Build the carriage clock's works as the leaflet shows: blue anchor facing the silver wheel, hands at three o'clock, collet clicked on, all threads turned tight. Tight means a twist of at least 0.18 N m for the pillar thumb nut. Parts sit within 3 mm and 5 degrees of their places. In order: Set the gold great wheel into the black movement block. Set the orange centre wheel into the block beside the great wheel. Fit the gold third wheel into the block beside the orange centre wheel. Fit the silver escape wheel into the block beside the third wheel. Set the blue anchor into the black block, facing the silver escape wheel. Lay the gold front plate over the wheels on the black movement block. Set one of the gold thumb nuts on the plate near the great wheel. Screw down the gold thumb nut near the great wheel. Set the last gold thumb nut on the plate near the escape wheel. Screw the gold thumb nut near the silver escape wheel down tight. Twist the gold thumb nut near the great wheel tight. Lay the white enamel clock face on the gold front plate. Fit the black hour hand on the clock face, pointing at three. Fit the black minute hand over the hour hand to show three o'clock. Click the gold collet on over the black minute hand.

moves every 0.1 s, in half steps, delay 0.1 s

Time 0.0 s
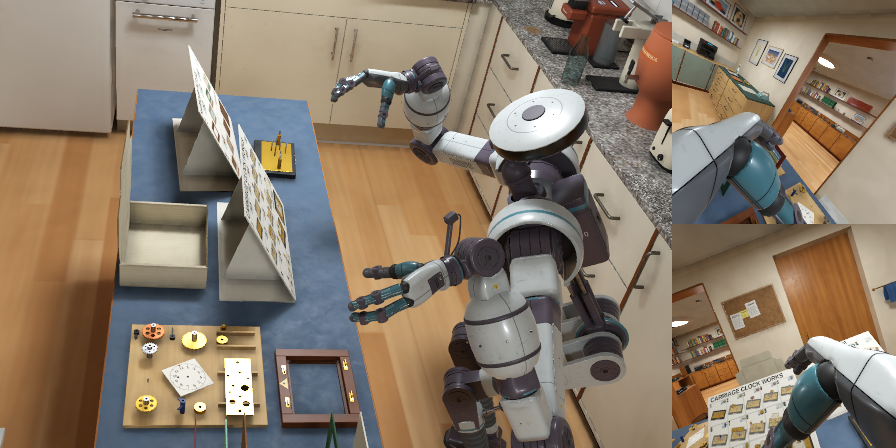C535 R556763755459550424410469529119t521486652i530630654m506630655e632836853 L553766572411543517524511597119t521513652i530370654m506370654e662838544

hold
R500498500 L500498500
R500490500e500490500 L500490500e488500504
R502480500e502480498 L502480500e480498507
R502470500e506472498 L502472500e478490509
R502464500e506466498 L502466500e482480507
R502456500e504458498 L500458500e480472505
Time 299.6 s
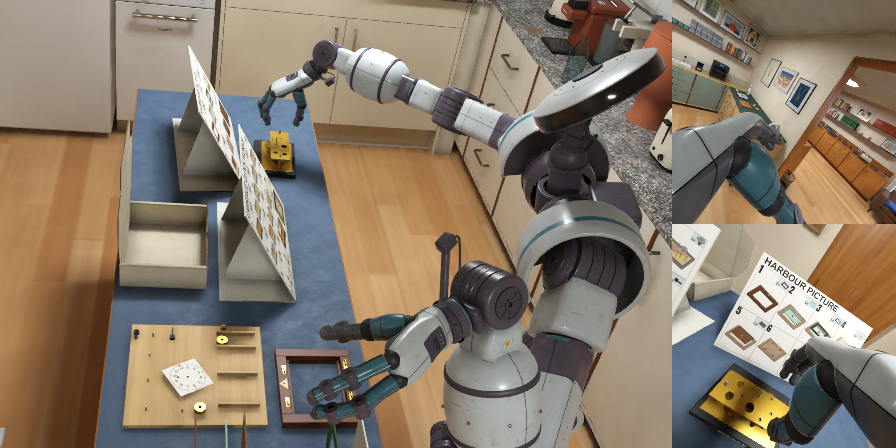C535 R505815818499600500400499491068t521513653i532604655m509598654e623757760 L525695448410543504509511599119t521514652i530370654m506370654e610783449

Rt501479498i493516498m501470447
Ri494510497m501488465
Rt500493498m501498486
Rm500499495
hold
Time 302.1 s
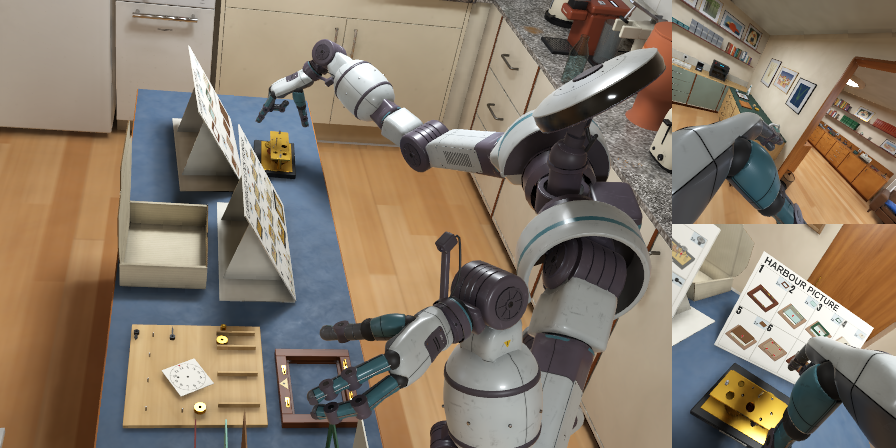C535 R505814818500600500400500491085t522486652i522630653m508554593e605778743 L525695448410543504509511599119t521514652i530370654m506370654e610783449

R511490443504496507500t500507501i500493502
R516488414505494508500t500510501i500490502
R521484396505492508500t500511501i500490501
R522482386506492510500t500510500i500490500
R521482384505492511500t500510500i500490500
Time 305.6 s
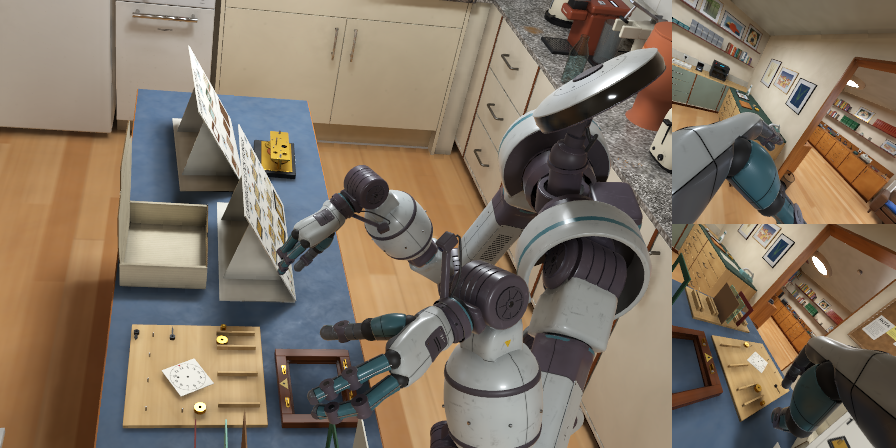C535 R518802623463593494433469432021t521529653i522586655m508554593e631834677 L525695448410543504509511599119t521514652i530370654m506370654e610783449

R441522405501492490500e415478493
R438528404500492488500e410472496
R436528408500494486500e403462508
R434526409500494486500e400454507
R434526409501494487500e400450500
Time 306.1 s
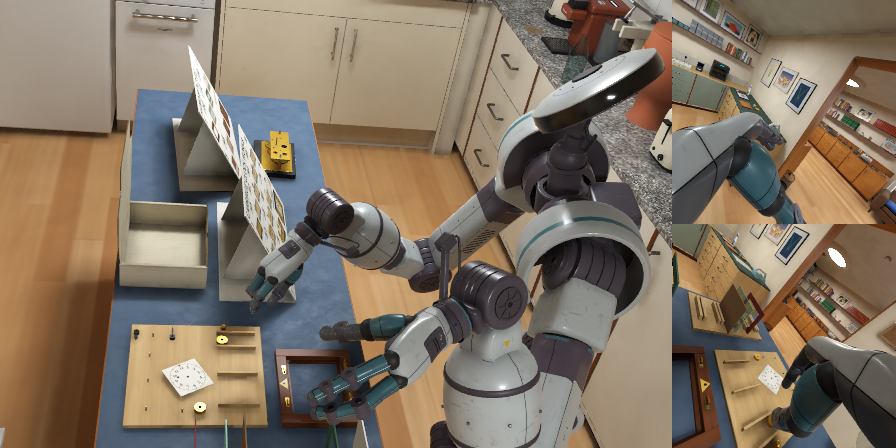C535 R504809597475597494435479427021t521529653i522586655m508554593e608828676 L525695448410543504509511599119t521514652i530370654m506370654e610783449

R436530408501494487500e403448493
R434528409499494487500e403444489
R433526407499494487500e398430492
R434528409501494487500e404432476
R434528412501494487500e421446444
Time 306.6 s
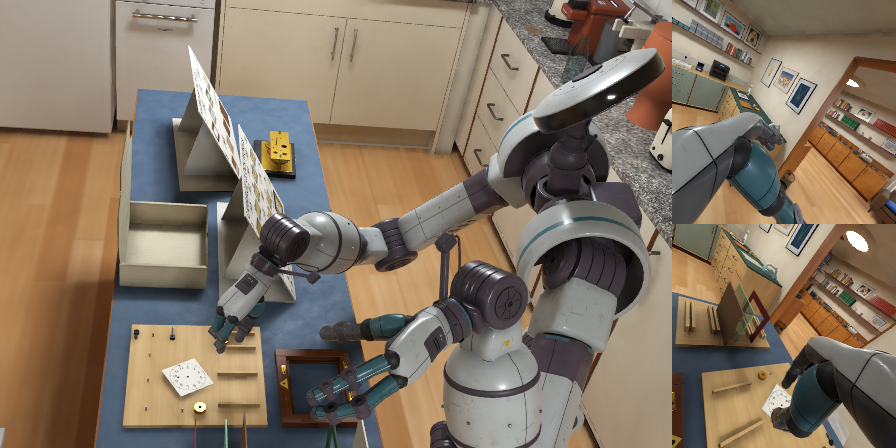C535 R489817573488599496437489423021t521529653i522586655m508554593e582813674 L525695448410543504509511599119t521514652i530370654m506370654e610783449

R436530411499494487500e439460420
R442530416500496488500
R460534445500498493500
R479540475
R493528497
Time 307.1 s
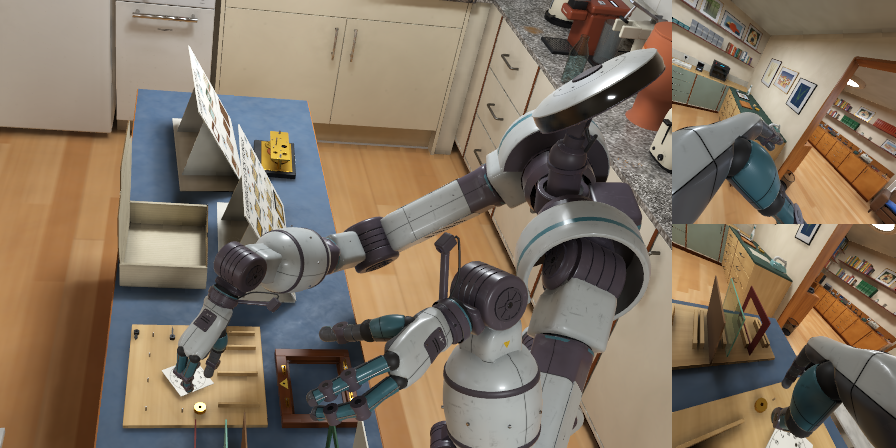C535 R476826553498600498440497420021t521529653i522586655m508554593e566802656 L525696448410543504509511599119t521514652i530370654m506370654e610783449

R498508504
hold
hold
hold
hold
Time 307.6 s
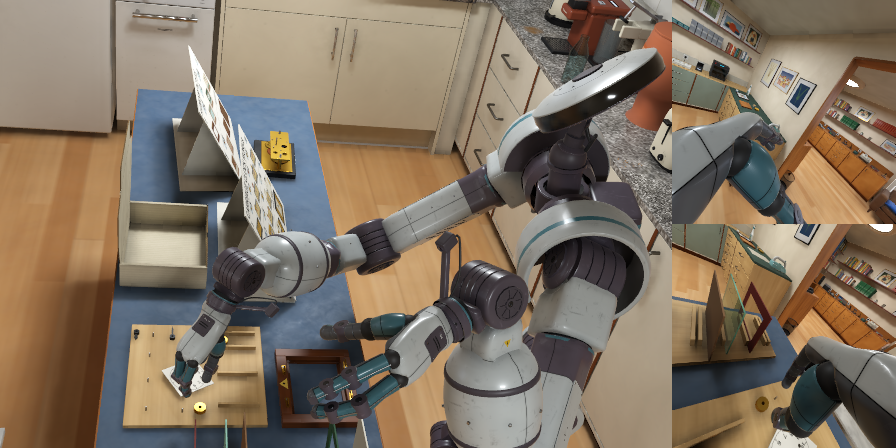C535 R476827553498600497439496421021t521529653i522586655m508554593e567803656 L525695448410543504509511599119t521514652i530370654m506370654e610783449

R509522492
R518544484
R518554484
R510544489
R504538495
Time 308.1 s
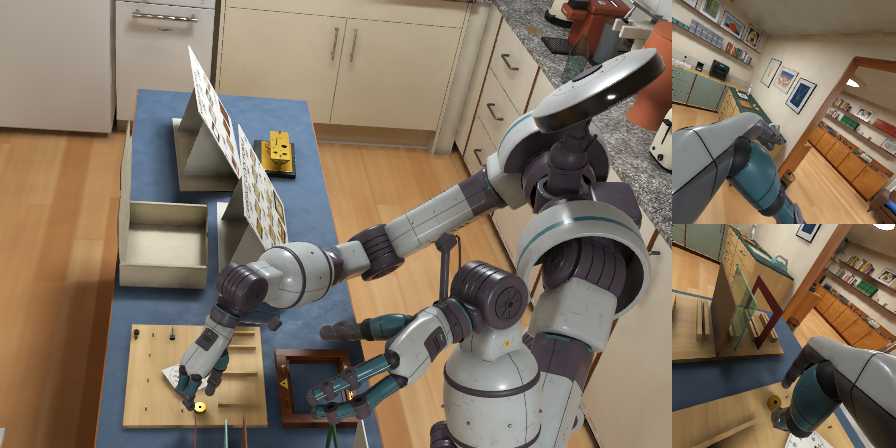C535 R478836551498600497439496421021t521529653i522586655m508554593e570806654 L525695448410543504509511599119t521514652i530370654m506370654e610783449

R502532499
R498516501
hold
hold
hold
Rt500503500i501496500
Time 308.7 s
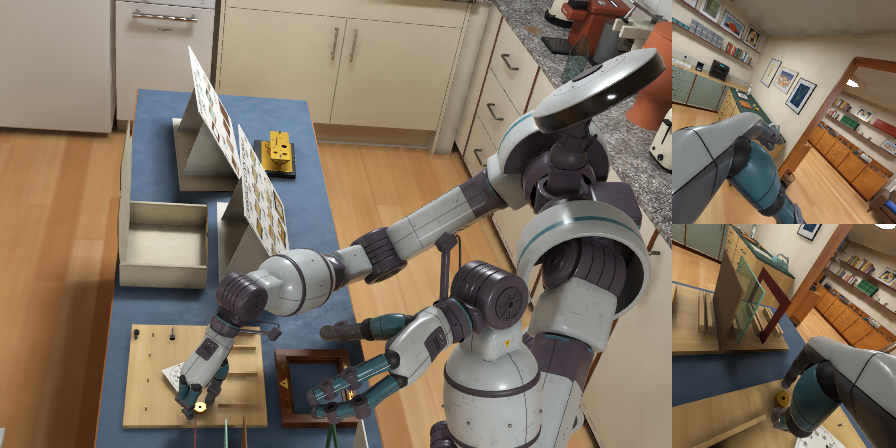C535 R479841550497600497439496421021t521529653i522586655m508554593e572807654 L525695448410543504509511599119t521514652i530370654m506370654e610783449

Rt500505500i501494500
hold
Rt500504500i500494500
Rt500503500i500495500
Rt500503500i501494500
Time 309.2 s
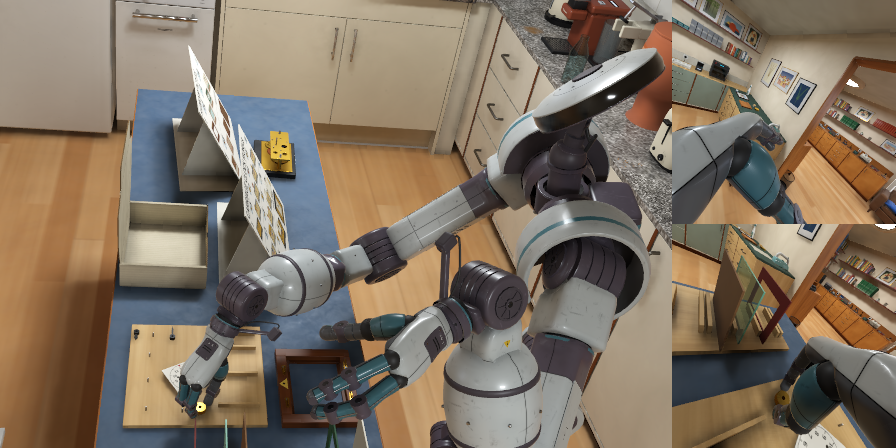C535 R479841551497600497439496421012t522534653i523579655m508554593e572807654 L525695448410543504509511599119t521514652i530370654m506370654e610783449

Rt500501500i500498499
Rt500504499i501495498m500500497
Rm500499496
Rt500506499i501494499
Rm500500496
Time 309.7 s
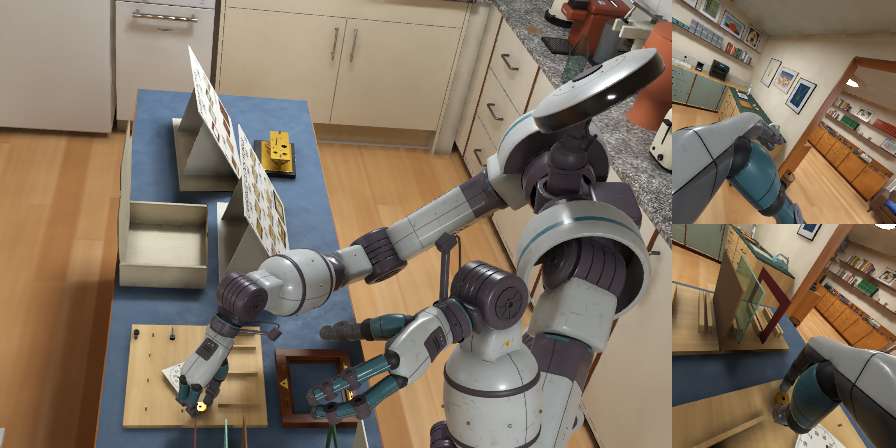C535 R479841551497600497439496421010t521535653i524577655m508554590e572807654 L525695448410543504509511599119t521514652i530370654m506370654e610783449

Rm500500496
Rm500500496
R500496500t501506499m500500496
R500490500m500500496
R500476500
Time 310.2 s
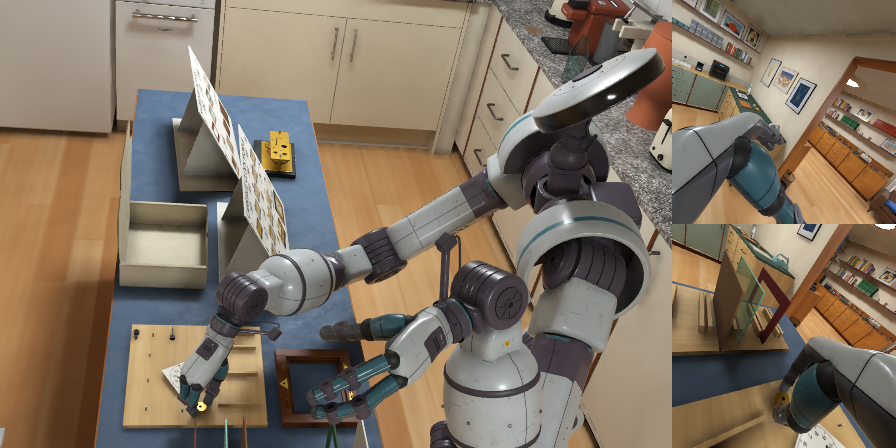C535 R479840550497600497439496421010t521535653i524577655m508554583e572807654 L525695448410543504509511599119t521514652i530370654m506370654e610783449

R500464500m500501498
R494450506
R482442516
R472448527
R469468529
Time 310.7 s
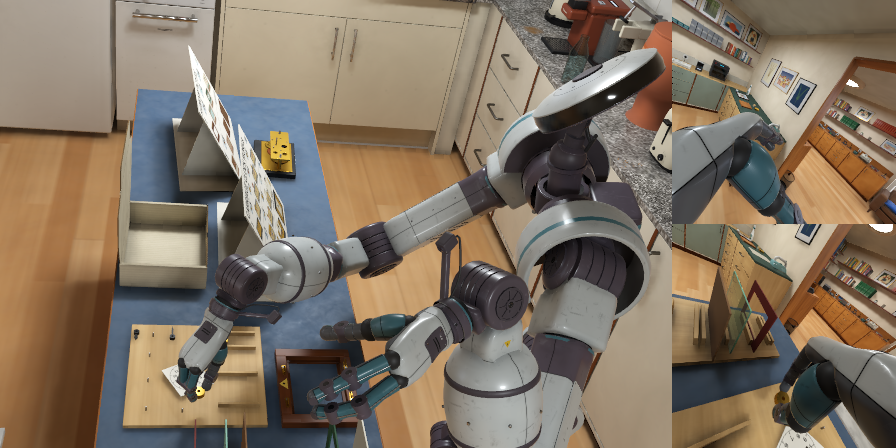C535 R476829553497600497439496421010t522535653i524577655m509555581e569804655 L525695448410543504509511599119t521514652i530370654m506370654e610783449

R476486525
hold
R497496502
hold
hold
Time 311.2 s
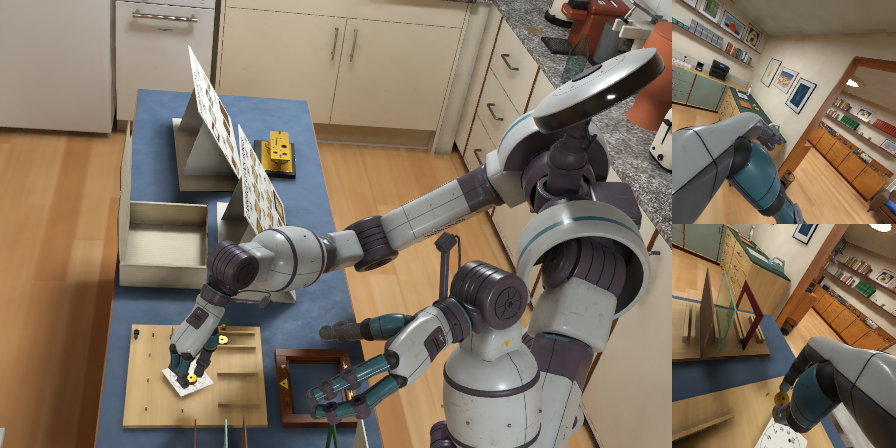C535 R472826557498600497439496421010t522535653i524577655m509555581e566801657 L525695448410543504509511599119t521514652i530370654m506370654e610783449

hold
R516492521499502503500
R535484544497504507500
R553478568498506511500
R564472580496508512500e551528598
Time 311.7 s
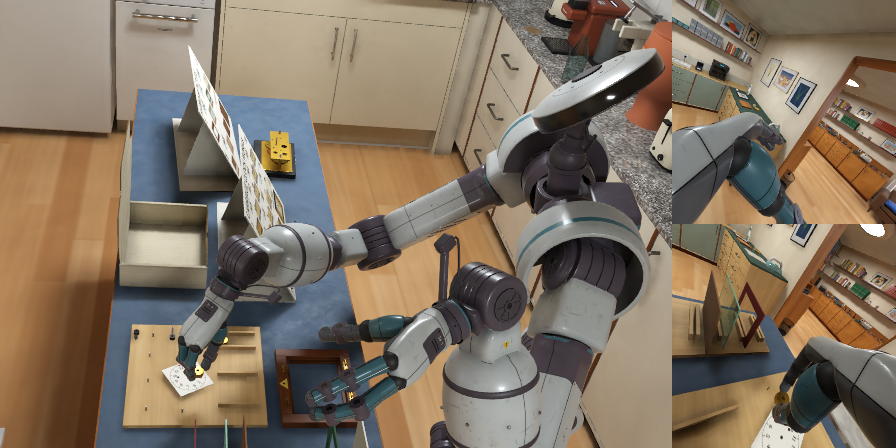C535 R476824562494600496438493422010t522535653i524577655m509555581e569804662 L524696448410543504510511599119t521514652i530370654m506370654e610783449

R567470585497508514500e556522606
R565470587497508514500e561520599
R566472584496508512500
R567470586496508512500
R568472584496508512500
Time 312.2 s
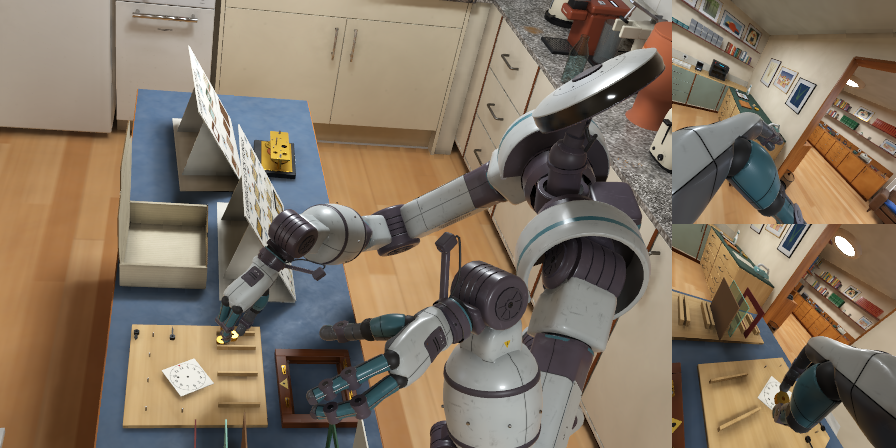C535 R493816584481598493434481427010t522535653i524577655m509555581e584810687 L525695448410543504510511599119t521514652i530370654m506370654e610784449

R568472587496510512500
R567472586498510511500
R565472587499510513500
R563472588499510513500
R560474590498510511500
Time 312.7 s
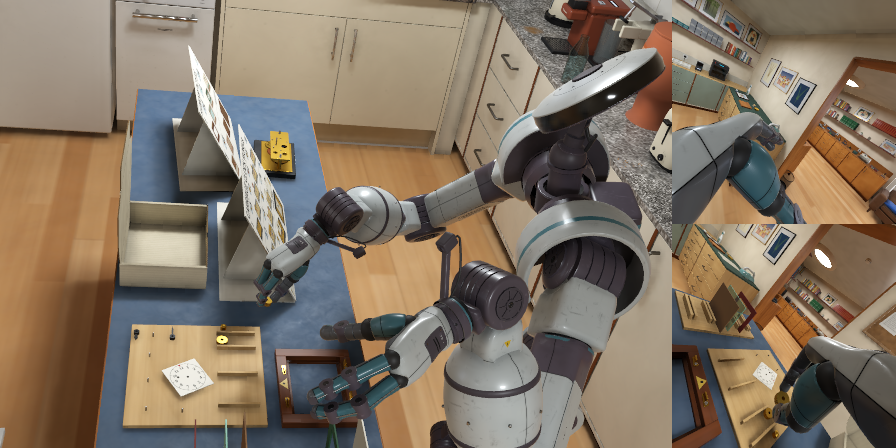C535 R509808607468594492431471434010t522535653i524577655m509555581e605813708 L525695448410543504510511599119t521514652i530370654m506370654e610783449

R553476594497512509500
R545480600498514508500
R534486604500518504500
R523488606501520502500
R516492606501522502500
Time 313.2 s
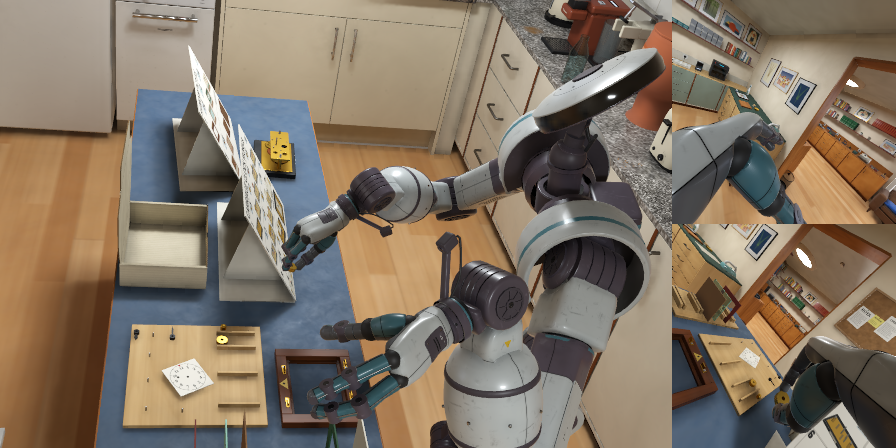C535 R521802632460592494425464444010t522535653i524577655m509555581e628807728 L525695448410543504510511599119t521514652i530370654m506370654e610784449

R513494608503522501500
R511496609502522499500
R508494609502522499500
R510494608502524499500
R510494608503524501500t502506499m500500499
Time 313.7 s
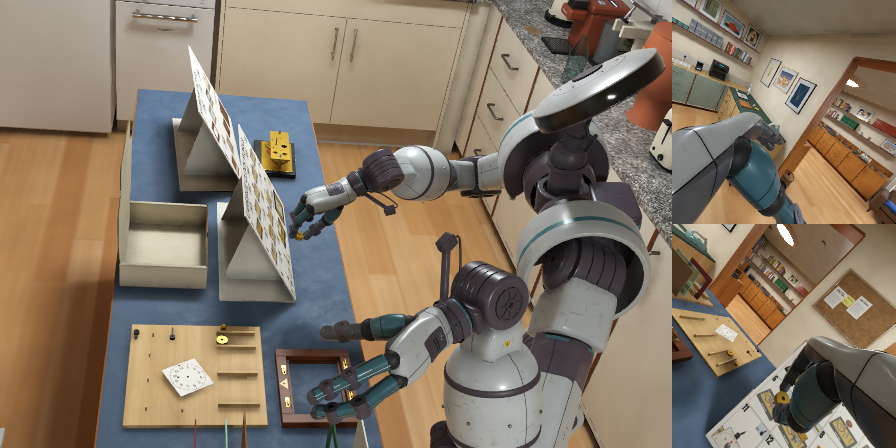C535 R523800661460592502416464459010t522535653i524577655m509555581e646796743 L525695448410543504510511599119t521514652i530370654m506370654e610783449

R510494608503522501500
R510494608502522499500
R505496608502522499500e557470518
R502500610501522497500
R497504611500520496500
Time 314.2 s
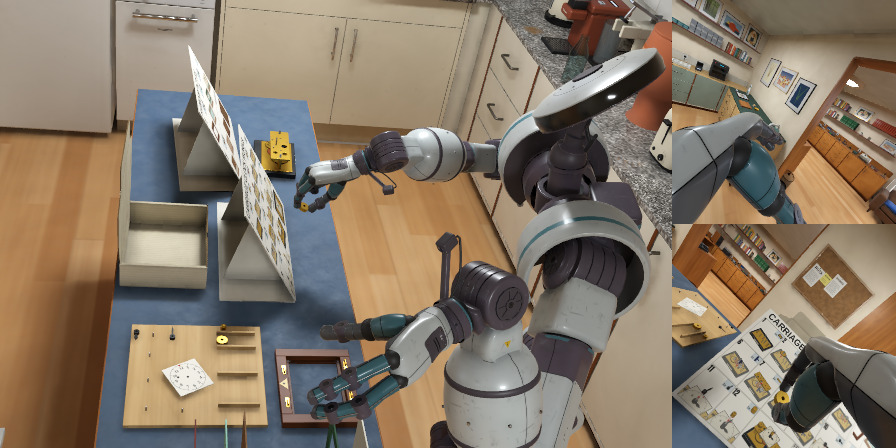C535 R525799690462592510409465476010t523535653i524577655m509555581e662785751 L525695448410543504510511599119t521514652i530370654m506370654e610783449

R492506610498518494500
R486512608497516492500
R484514608495516492500
R479514608495514492500
R479516608494514490500
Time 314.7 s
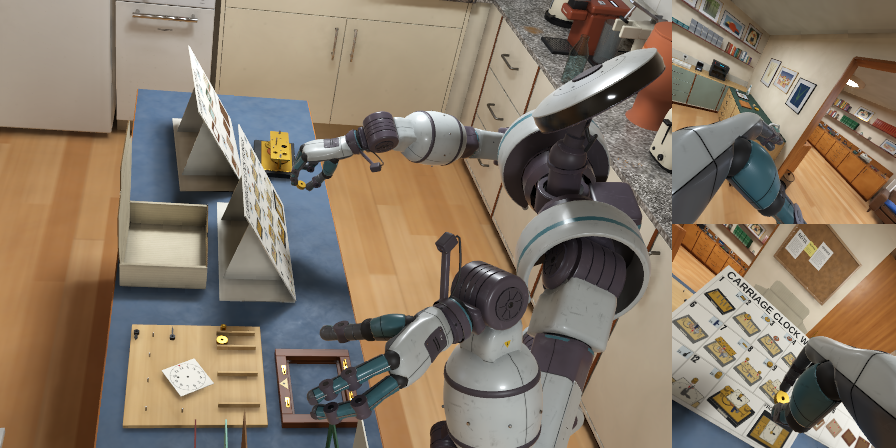C535 R522802718470594512405470491010t523535653i524577655m509555581e669777755 L525695448410543504510511599119t521514652i530370654m506370654e610783449

R478518609494514490500
R476518608494512490500
R476518608495512489500
R478516607495512489500
R479516608494512490500
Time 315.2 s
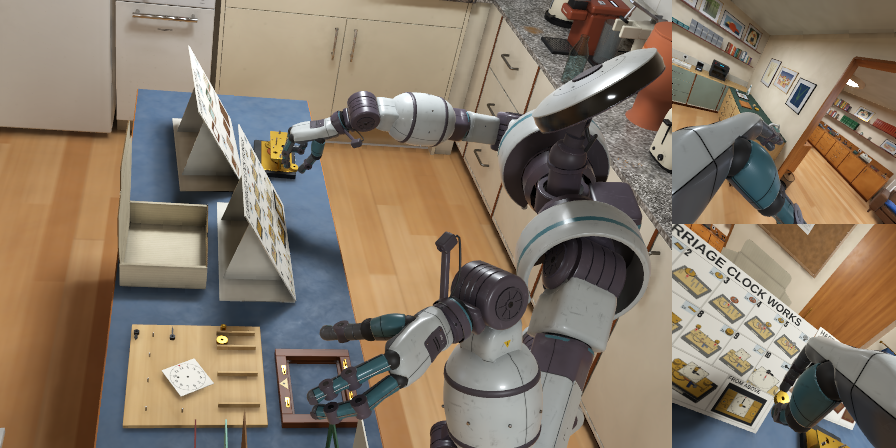C535 R517807746480598509402480503010t523535653i524577655m509555581e666768759 L525695448410543504509511599119t521514652i530370654m506370654e610783449

R479516608494514490500
R478518609494514490500
R476518608494512490500
R478518609494512490500
R478518607494512490500t499506498
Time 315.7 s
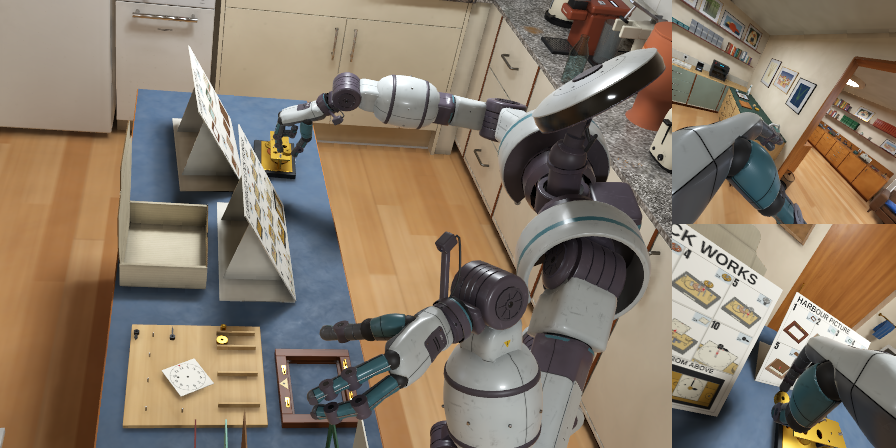C535 R511812774491600504402491515010t523535653i524577655m509555581e657761763 L525695448410543504509511599119t521514652i530370654m506370654e610783449

R482526597495512492500
R485534581497510492500
R491542549500506496500
R496542517
R500528500
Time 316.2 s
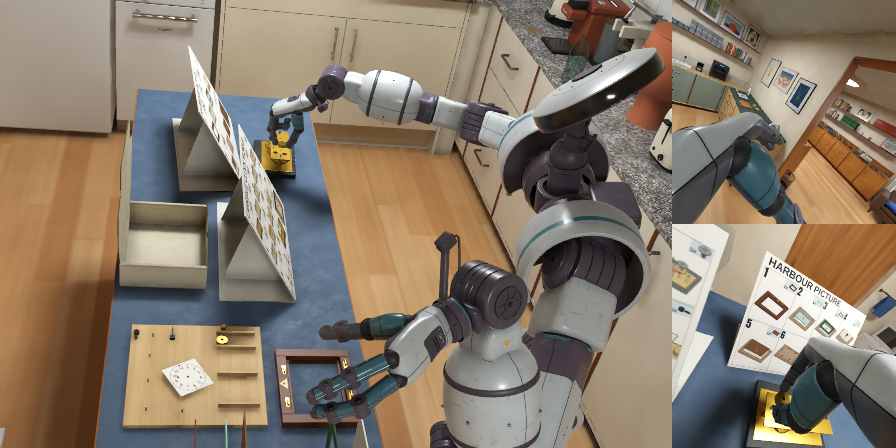C535 R507820794498600499403498523010t521536653i524577655m509555581e644765761 L525695448410543504509511599119t521514652i530370654m506370654e610783449

R501510497
hold
hold
R500502500
R500506500
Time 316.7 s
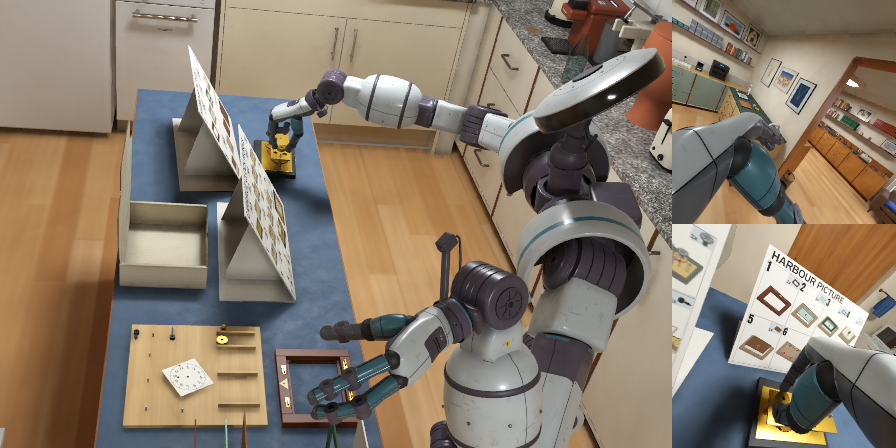C535 R507823793498600500403498523010t521536653i524577655m509555581e644766760 L525695448410543504509511599119t521514652i530370654m506370654e610783449

R502508499t502506499
R503510498
R502508499500502500500
R500506500
R498504501
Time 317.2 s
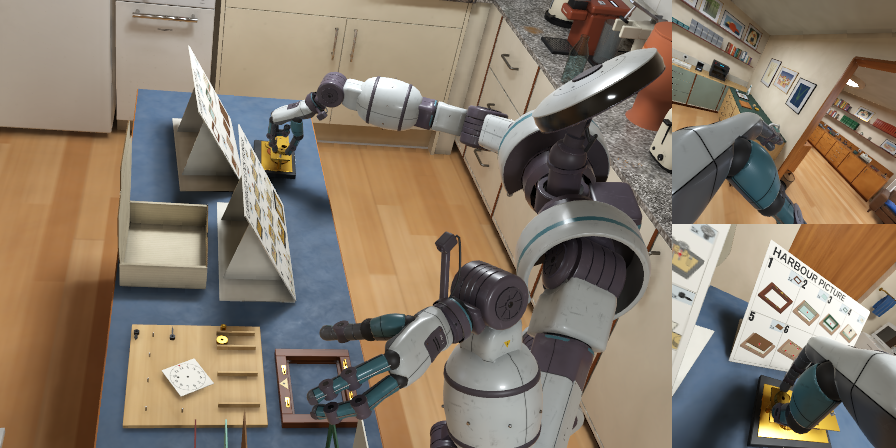C535 R508825793498600500403498524010t522535653i524577655m509555581e644767760 L525695448410543504509511599119t521514652i530370654m506370654e610783449

R498502501
R498504501
R498504501
R498504501
R500504500
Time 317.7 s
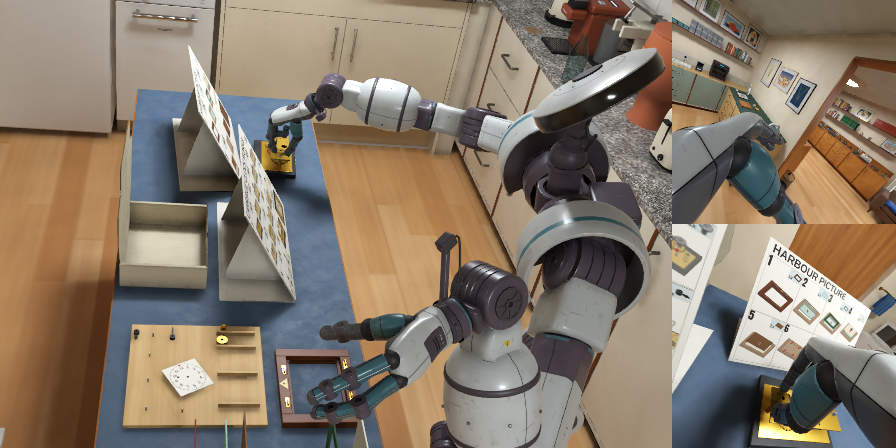C535 R507826793498600500403498524010t523535653i524577655m509555581e644768760 L525695448410543504509511599119t521514652i530370654m506370654e610783449

hold
R500504500
R500504500
R502506499
R502506499
